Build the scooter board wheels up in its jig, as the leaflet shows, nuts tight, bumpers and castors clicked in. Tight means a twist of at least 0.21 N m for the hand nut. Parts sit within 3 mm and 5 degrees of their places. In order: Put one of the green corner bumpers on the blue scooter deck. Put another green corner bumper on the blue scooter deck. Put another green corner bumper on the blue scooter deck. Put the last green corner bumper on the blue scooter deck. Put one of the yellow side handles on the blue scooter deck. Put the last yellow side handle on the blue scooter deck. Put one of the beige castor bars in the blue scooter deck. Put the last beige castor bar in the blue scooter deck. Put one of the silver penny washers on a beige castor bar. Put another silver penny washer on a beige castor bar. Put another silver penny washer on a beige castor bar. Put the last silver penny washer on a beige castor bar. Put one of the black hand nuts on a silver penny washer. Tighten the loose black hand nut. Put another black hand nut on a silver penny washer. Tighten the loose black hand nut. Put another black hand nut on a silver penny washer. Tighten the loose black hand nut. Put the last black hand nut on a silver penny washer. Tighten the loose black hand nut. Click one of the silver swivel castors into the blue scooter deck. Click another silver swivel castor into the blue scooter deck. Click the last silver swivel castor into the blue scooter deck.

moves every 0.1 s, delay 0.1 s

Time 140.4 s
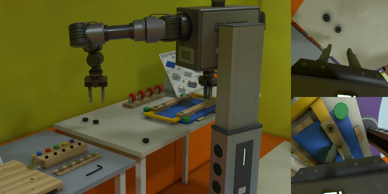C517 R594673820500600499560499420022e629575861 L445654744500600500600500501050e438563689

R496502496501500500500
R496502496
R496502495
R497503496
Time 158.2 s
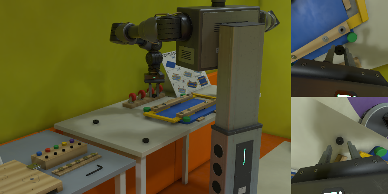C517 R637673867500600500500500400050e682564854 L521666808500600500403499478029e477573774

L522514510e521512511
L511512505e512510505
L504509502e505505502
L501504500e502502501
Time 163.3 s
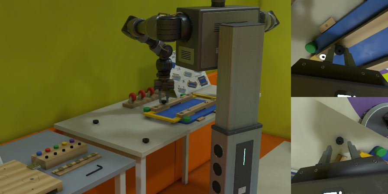C517 R636673867500600500500500400050e682565854 L531674808500600500599500489029e490565783

L501500499500564500500e500501500
L501500500500564500500e502500501
L501500500500564500500e500500500
L501500500500564500500e500502500
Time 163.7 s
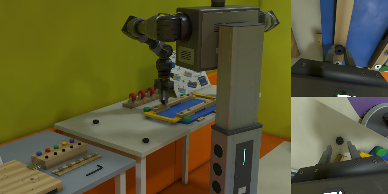C517 R636673867500600500500500400050e682565854 L531674808500600500555500417029e490565784

L501500500500564500500e500500500
L501500500500563500500e499503499
L501500500500563500500
L501500500500560500500
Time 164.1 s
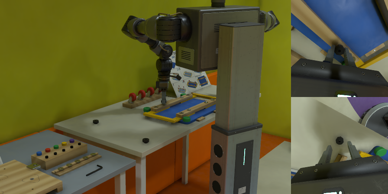C517 R636673867500600500500500400050e682565854 L531674808500600500482500402029e490566783

L500500500500540500500
hold
L501500500500503500500
hold
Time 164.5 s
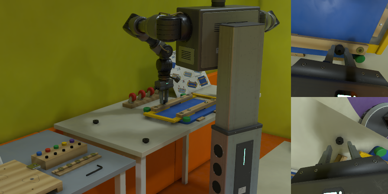C517 R637673867500600500500500400050e682565854 L531674808500600500432500427029e492563784

hold
L501500500500475500513
L501500500500450500500
L501500500500435500500
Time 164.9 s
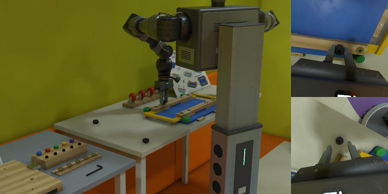C517 R636673867500600500500500400050e682565854 L531674808500600500447500415031e490565784

L499500500500434500500
L499500499500434500500
L498500500500435500500
L500500500500435500500
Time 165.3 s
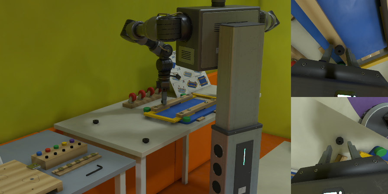C517 R637673867500600500500500400050e682564854 L531674808500600500534500406042e487572781

L500500500500435500500
L500500499500434501500
L500500500500434501500
L500500500500435500500e500504499
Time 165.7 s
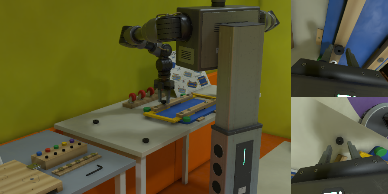C517 R637673867500600500500500400050e682564854 L531674808500600500590500457042e485578779

L500500500500435500500
L500500500500435500500e500497501
L500501499500434500500
L499500500500434500500e500497501
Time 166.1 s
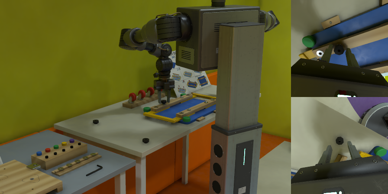C517 R637673867500600500500500400050e682565854 L531674808500600500584500554042e485580778

L500500499500435500500
L500499500500435500500e502496502
L501500499500435500500e501498501
L500500500500435500500e501495502
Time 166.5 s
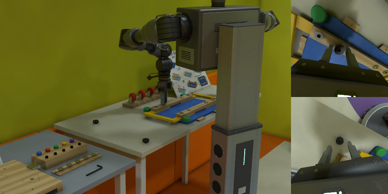C517 R636673867500600500500500400050e682564854 L531674808500600500511500599042e485579778

L500500499499435500500e500501500
L499499500499434500500e500500500
L500500500500434500500e501502500
L500500500500434500500e500500500
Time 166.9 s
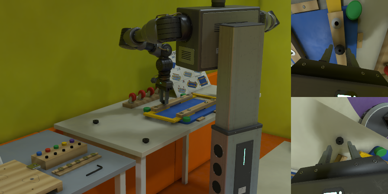C517 R637673867500600500500500400050e682565854 L531674808500600500429500570042e485579778

L500500500500435500500
L500500500500435500500e498510496
L500500499500439500500e499508497
L499500500500460500500
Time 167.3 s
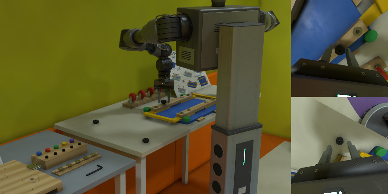C517 R637673867500600500500500400050e682565854 L531674808500600500401500489042e484582777

L500500500500483500500
hold
hold
hold
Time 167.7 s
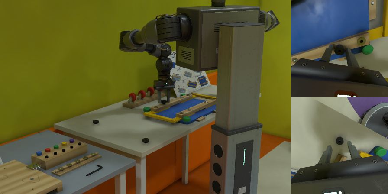C517 R637673867500600500500500400050e682565854 L531674808500600500407500464042e484583777

L500500499500525500481
L499500499500550500500e500486504
L499500499500564500500
L500499500500565500500
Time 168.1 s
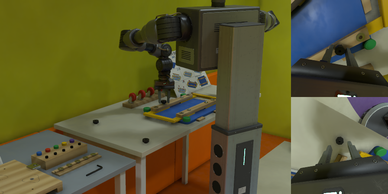C517 R636673867500600500500500400050e682565854 L531674807500600500400500507031e485579778

L501499500500565500500e505483507
L501499500500565500500
L501499500500565500492
L501499500500565500500e506482506
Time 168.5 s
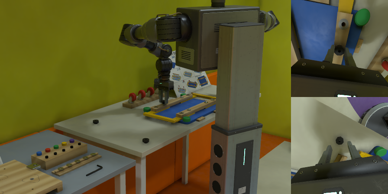C517 R636673867500600500500500400050e682565854 L530674808500600500442500582030e487573781

L501499500500566500500
L501500500500566500500e511481508
L501499499500566500500e507489505
L501499499500565500500
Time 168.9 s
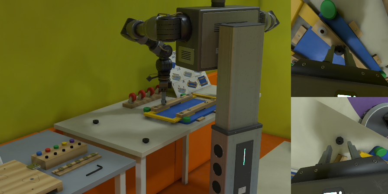C517 R636673867500600500500500400050e682565854 L530674808500600500517500599030e489567783

L501499499500566500500e500500500
L501500499500566500500e500500500
L501500499500565500500e500501500
L501500499500565500500e500503500
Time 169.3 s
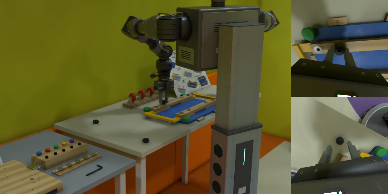C517 R636673867500600500500500400050e682565854 L530674808500600500593500538030e490565784

L501500498499566500500e499502499
L500500498499565500500e499502499
L500500498500565500500e500500500
L500500499500565500500e500500500
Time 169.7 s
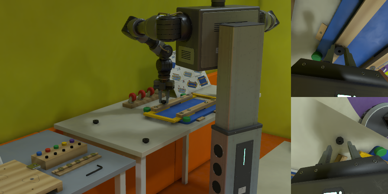C517 R637673867500600500500500400050e682564855 L531674808500600500587500452030e490566783

L500500499500566500500e500500500
L500500499500565500500e500498500
L500500499500565500500e500500500
L499500499500566500500
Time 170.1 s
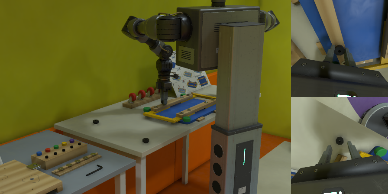C517 R637673867500600500500500400050e682564854 L531674808500600500517500401030e490566784

L499500499500565500500
L499500500500561500500
L499500500500541500500
hold
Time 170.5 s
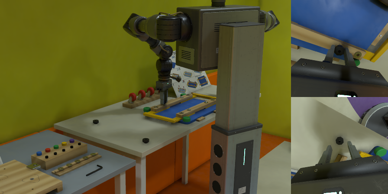C517 R637673867500600500500500400050e682564854 L531674808500600500444500417030e492562785

hold
hold
hold
L500499500500475500512
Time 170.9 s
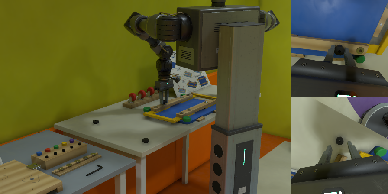C517 R637673867500600500500500400050e682564854 L531674807500600500432500427030e493561785

L500499500500450500500
L499499500500436500500
L499500500500435500500
L500501499500435500500
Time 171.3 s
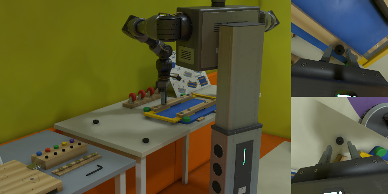C517 R636673867500600500500500400050e682564854 L530674808500600500501500400042e489567783

L501500499500435500500
L500500500500435501500
L500500500500434500500
L500500500500435500500
